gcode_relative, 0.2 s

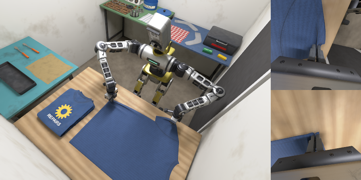R 456 -152 796, 0 0 -100, -100 -1 0, 4. L 334 359 798, 0 0 -100, -100 0 0, 4. Base. Camera 941 313 1841, -53 -28 -80, -56 83 8

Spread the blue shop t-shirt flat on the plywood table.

T1 G91 G1 X5.4 Y-0.7 Z8.0 A0.0 B0.0 C0.0 S0.0
T2 G91 G1 X11.1 Y0.2 Z16.3 A-0.5 B-0.1 C0.5 S6.0
